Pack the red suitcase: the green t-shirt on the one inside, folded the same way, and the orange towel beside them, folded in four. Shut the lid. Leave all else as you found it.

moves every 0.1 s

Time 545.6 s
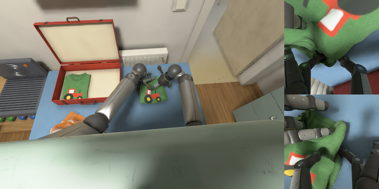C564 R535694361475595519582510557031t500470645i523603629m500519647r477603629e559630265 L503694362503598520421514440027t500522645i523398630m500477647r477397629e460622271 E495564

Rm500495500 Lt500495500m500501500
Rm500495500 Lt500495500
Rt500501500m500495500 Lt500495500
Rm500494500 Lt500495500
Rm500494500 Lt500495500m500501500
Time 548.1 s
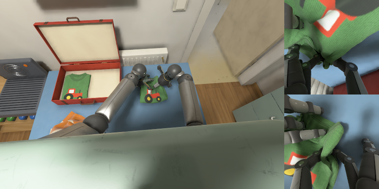C564 R535694361476595520582509557006t500474644i523584642m500498644r477590638e559630265 L503694361503598520421515440004t500501643i523414641m500480646r477412641e460622271 E495564

Ri500496502 Li500504502
Ri500495502r500493504
Ri500496502 Li500503501
hold
Li500503501
Rr500493504 Li500503501
Li500502501
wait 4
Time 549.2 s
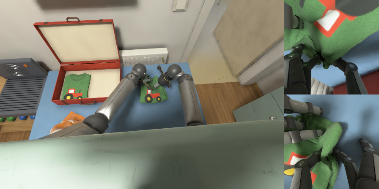C564 R535694361477595520582508557006t500474644i523578645m500498644r477589639e560630265 L503694361503598520421515440004t500501643i523422645m500480646r477414642e460622271 E495564

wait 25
R499499498501500500500 L498498498500500501500
R499495498502501500500 L498495498501500501500
R499492498503501500500m500484490r500493504 L499492498502500501500
R499489498504500500500t500512496m500486492r500493503 L499489497503500501500
R499487497504500500500t500507498i500499500m500492496r500494503 L499486496504500501500
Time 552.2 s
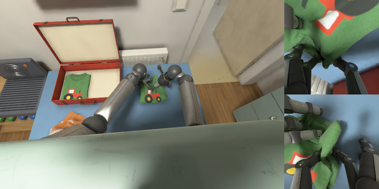C564 R535691361477594524582505557005t500475644i523578645m500498644r477581643e560631261 L503691361502597523421515441003t500501643i523422645m500481646r477414642e458623268 E495564

R500486497504500499500t500506499m500494498 L499485496504500500500
R499484497504500499500 L499484496503500500500
R499483496505501499500 L498484496504500501500
R500483495508501499500t500507498 L499483495507500501500
R501482494511501499500m500492496 L498483493510499501500
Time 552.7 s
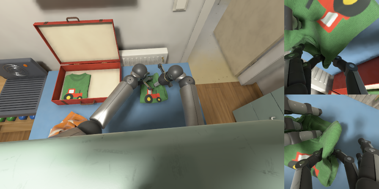C564 R535683359479592533583499556007t500475645i523577645m500499645r477577645e562632254 L502683359501595531421519442003t500501643i523422645m500481646r477414642e452626264 E495564

R500482491512501499500i500501500 L499482491511499501500
R499483490512501499500 L499482490510500501500
R499484490512500500500 L498483490510500501500
R500484491511500500500e533497483 L498484491509500501500
R500485491509501499500 L499486492508500501500
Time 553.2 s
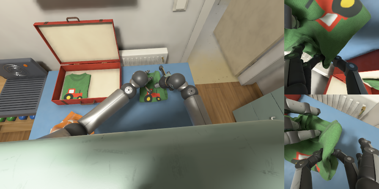C564 R535675356480584551583487554007t500475645i523578645m500499645r477577645e578632242 L502674355499588547421528446003t500501643i523422645m500481646r477414642e438626263 E495564

R500488492507501499500 L499488493507500501500
R499493494504500500500 L499493495
R499497498502500500500 L499497497
hold
hold
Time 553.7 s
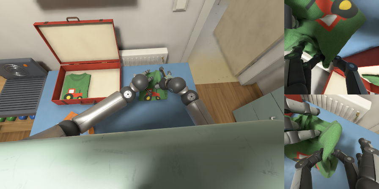C564 R535670353482579558584481552007t500475645i523578645m500499645r477577645e585631239 L502670353498584554420531448003t500501643i523422645m500481646r477414642e432625265 E495564

hold
hold
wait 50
R499493499502500500500 L499493499502500500500
R499488499505500500500 L499488499504500500500
R498484498506501499500 L498484500506500500500
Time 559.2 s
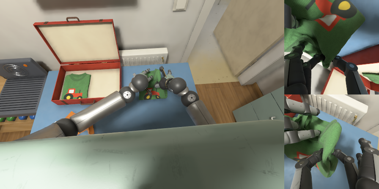C564 R534667353482577562584479551007t500475645i523578645m500499645r477577645e587630238 L501667353498582557420533450003t500501643i523422645m500481646r477414642e430623267 E495564

R497482499507501499500 L497482500506500500500
R495480501508501499500 L495480501507499501500
R494480502509501500500 L494480501507500501500
R492478502509501500500e514495510 L492478502508500501500
R491477502509502499500 L491477502508500501500
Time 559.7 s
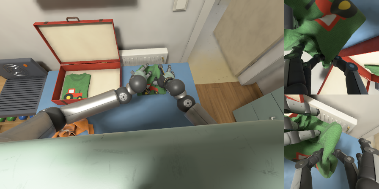C564 R531656355484567573585471545006t500475645i523578645m500499646r477577645e595628241 L498656354496574568420538454003t500501643i523422645m500480646r477414642e420616276 E495564

R490477503509502499500 L490477502507500501500
R489477503508501499500 L489477503506500500500
R487476505507501499500 L487477505506499500500
R484477507506501500500 L485477508505499501500
R483478509505501500500 L483478510504500501500
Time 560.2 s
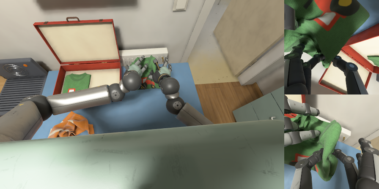C564 R524644358486557581585465539006t500475645i523578645m500499646r477577645e593628248 L491644358495566575420542458003t500501643i523422645m500480646r477414642e412606283 E495564

R482479510505501499500 L482478510504500500500
R481480510505501499500 L482480510504500500500
R481481510504501500500e480501521 L482481510504500501500
R483483510504501500500 L483484510504500501500
R486486509503501500500 L486486509503500500500
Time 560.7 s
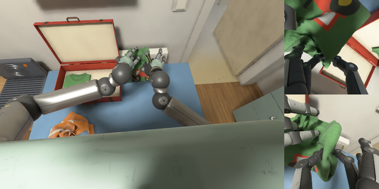C564 R515635364488550586586462535006t500475644i523578645m500499646r477577645e583629259 L482634364495560579419544461003t500501643i523422645m500480646r477414642e405602281 E495564

R492492504 L492492504
R497496500501500500500
hold
hold
hold
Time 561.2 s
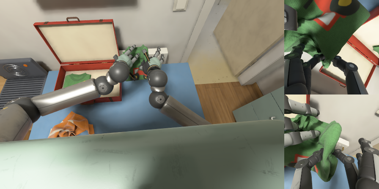C564 R513633365488549586586461534006t500475644i523578645m500499646r477577645e580629261 L481633364495560580419545461003t500501643i523422645m500480646r477414642e403603280 E495564

hold
hold
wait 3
L501500499
hold
hold
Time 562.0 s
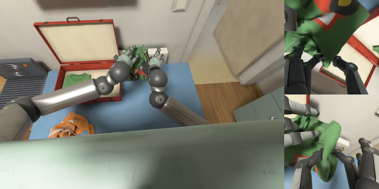C564 R514633365488549586586461534006t500475644i523578645m500499646r477577645e580629260 L481633364495560580419545461003t500501643i523422645m500480646r477414642e404603280 E495564

hold
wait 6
B500504500
B500514500
R499499499 B501528500
B501541500
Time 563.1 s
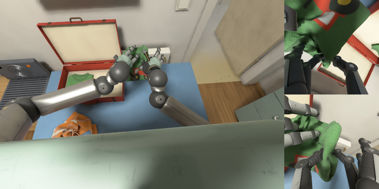C564 R512633365487549586586462534006t500475644i523578645m500499646r477577645e580629261 L480633364495560580419544461003t500501643i523422645m500480646r477414642e403603280 E495564

B501551500
B501558500
B501562500
B501562500
B501560500
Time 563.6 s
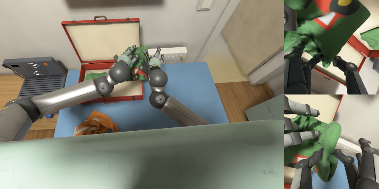C564 R514633365488549586586461534006t500475644i523578645m500499646r477577645e584629261 L481633365495560580419545461003t500501643i523422645m500480646r477414642e407603280 E495564

B501556500
B501549500
B500540500
B500528500
B500515500
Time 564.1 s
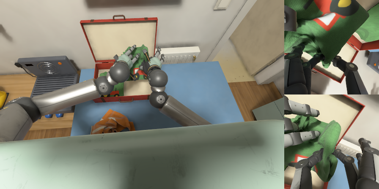C564 R515633365488549586585461534006t500475644i523578645m500499646r477577645e583629261 L482633365495560580419545461003t500501643i523422645m500480646r477414642e406603280 E495564

hold
hold
hold
hold
hold
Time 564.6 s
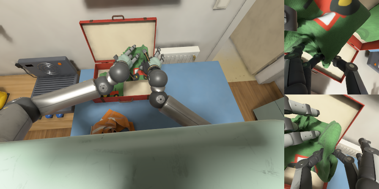C564 R513633365488549586586461534006t500475644i523578645m500499646r477577645e579629260 L481633364495560580419544461003t500501643i523422645m500480646r477414642e403603280 E495564

L498499498
hold
hold
hold
hold
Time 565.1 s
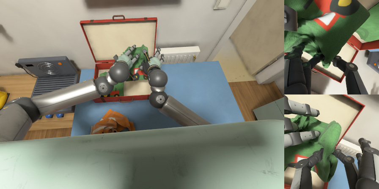C564 R513633365488549586586461534006t500475644i523578645m500499646r477577645e580629260 L481633364495560580419545461003t500501643i523422645m500480646r477414642e403603280 E495564

Re503498505
Re509495511
Re514492516
R497499499 L497499498
R486499498 L487499497
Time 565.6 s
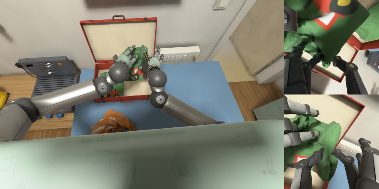C564 R512633365488549586586461534006t500475644i523578645m500499646r477577645e583627265 L479633364495560580419544461003t500501643i523422645m500480646r477414642e403603279 E495564

R477499496 L477499496
R471498495 L472499496
R470498495 L470499495
R470499495 L470499494
R470499494e470500507 L471499494
